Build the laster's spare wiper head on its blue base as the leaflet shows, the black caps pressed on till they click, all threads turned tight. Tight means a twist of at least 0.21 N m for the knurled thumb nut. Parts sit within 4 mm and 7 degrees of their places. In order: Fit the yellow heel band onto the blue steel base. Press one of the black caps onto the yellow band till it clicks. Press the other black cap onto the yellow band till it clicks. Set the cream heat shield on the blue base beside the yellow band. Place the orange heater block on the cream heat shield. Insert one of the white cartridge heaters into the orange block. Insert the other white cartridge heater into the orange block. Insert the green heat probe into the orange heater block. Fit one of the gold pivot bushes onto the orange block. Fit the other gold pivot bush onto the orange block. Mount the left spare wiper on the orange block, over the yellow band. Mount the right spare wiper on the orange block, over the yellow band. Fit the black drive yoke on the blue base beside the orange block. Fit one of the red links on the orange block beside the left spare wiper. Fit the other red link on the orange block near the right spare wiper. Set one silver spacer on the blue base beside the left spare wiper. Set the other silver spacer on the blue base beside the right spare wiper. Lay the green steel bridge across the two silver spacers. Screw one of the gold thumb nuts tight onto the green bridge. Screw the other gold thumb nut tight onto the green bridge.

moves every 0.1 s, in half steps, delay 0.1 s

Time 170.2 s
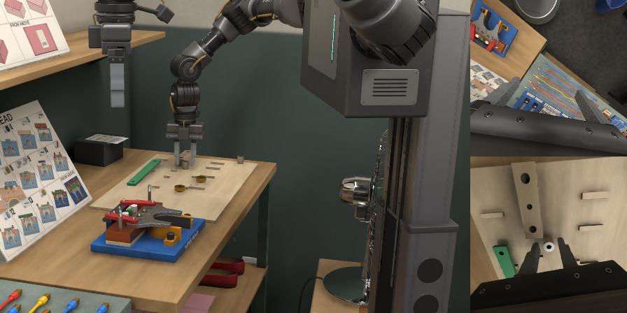C517 R467663776500600500600500493036e508548786 L452566552500600500517500401110e510484529

hold
R500498500500500500465
hold
hold
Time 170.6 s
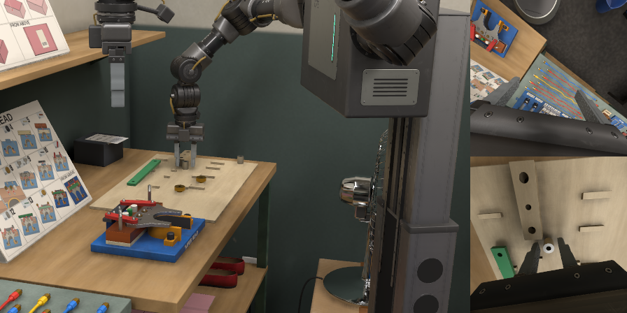C517 R467663776500600500600500493036e507548785 L452566552500600500517500401110e510484529

hold
hold
hold
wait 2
R500478496
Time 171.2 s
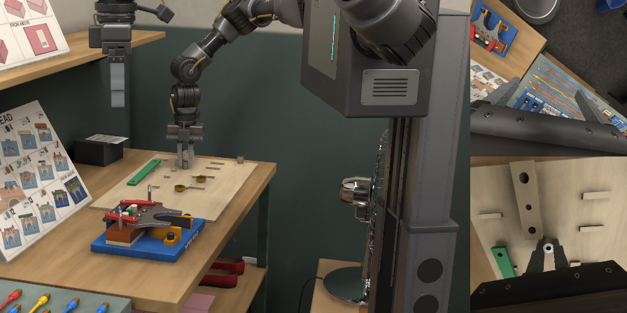C517 R467663776500600500600500493018e507548785 L452566552500600500517500401110e510484529

R499454487
R493436460
R488434426
R484448392e466482483
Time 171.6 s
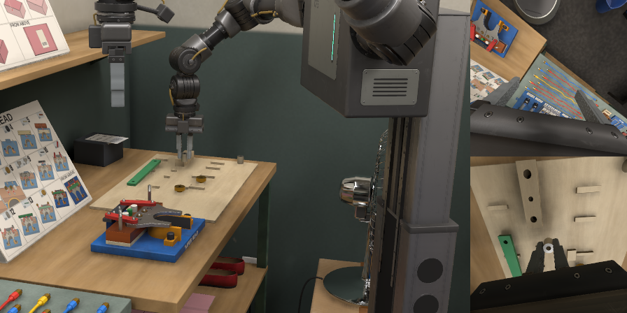C517 R466655772500600500600500493018e510545787 L452566552500600500517500401110e510484529

R479464373
R476478366
R477480365
R479480366
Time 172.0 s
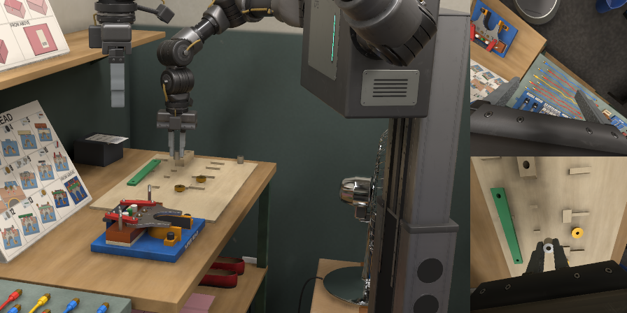C517 R462648747500600500600500493018e501543782 L452566552500600500517500401110e510485529

R479480366e418496428
R479480366
R477478365
R477478365
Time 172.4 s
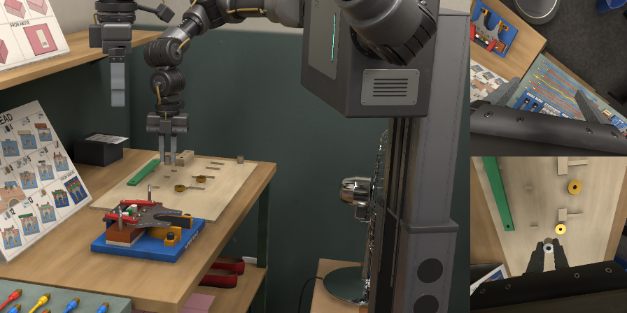C517 R458644721500600500600500493018e485543768 L452566552500600500517500401110e510484529

R477478362
R479480366
R479480366e439494380
R480480364
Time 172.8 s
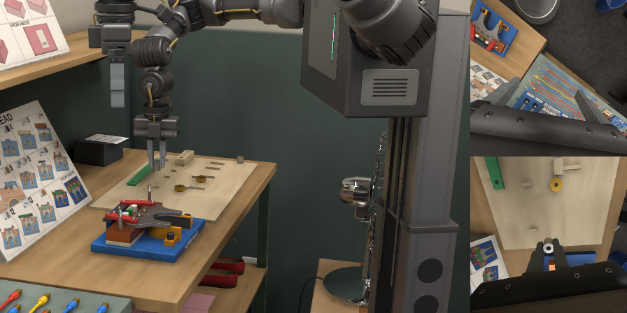C517 R453640694501600500600499493018e471543748 L452566552500600500517500401110e510484529

R477478365
R479478363
R478478367
R479480366e481492367
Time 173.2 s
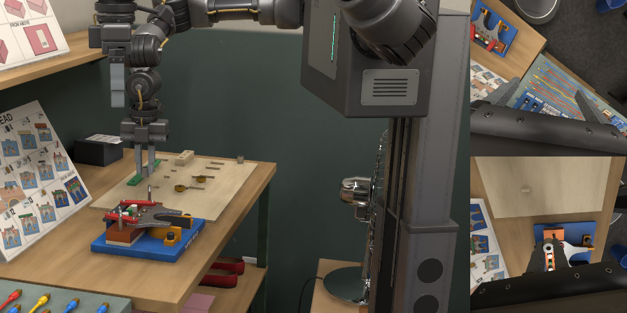C517 R449636667501600500600499493018e461542724 L452566552500600500517500401110e510484529

R479480366e490476363
R477478365e499466357
R478480367
R479498380
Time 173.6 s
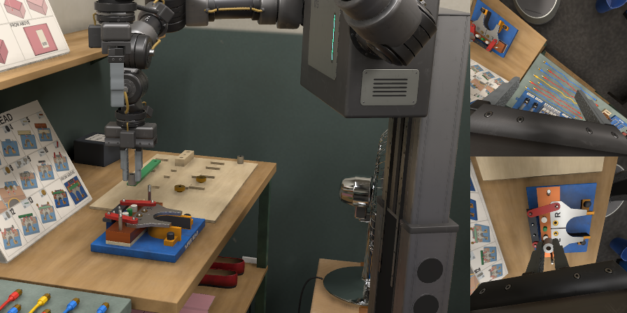C517 R444632640501600500600499493018e459538697 L452566552500600500517500401110e510484529

R485518400
R489536439
R496538473
R497528498
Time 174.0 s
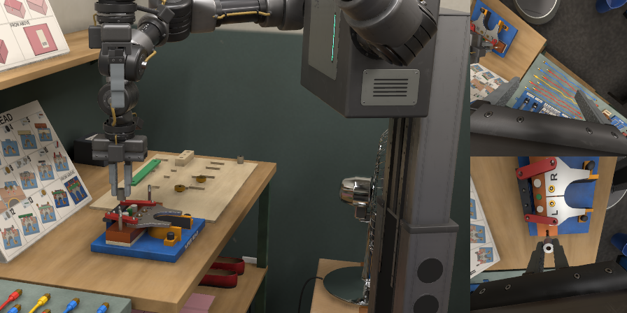C517 R441635623501600500600499493018e463541675 L452566551500600500517500401110e510484529

hold
R501502503
hold
hold
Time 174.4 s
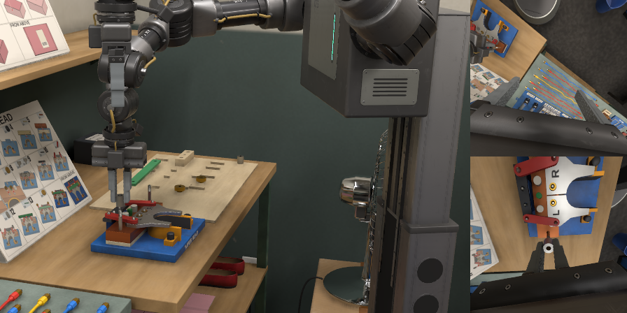C517 R441638623500600500600500493018e464544674 L452566552500600500517500401110e510484529

hold
hold
R500504500
R498506499
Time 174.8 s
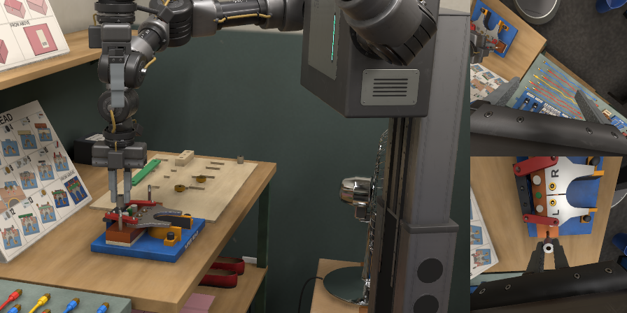C517 R441638623500600500600500493018e464544674 L452566552500600500517500401110e510484529

R498510499
R498510499
R500510500
R500508500
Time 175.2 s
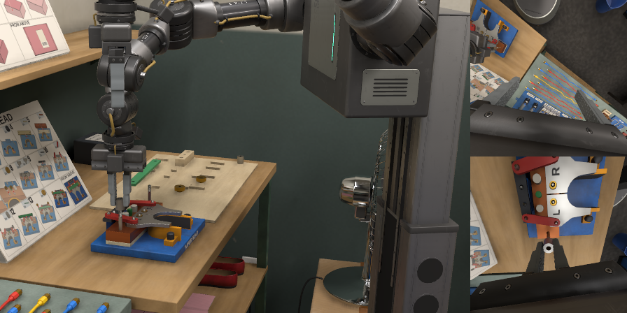C517 R441640623500600500600500493018e464545673 L452566551500600500517500401110e510484529

R502508501
R502508501
hold
hold
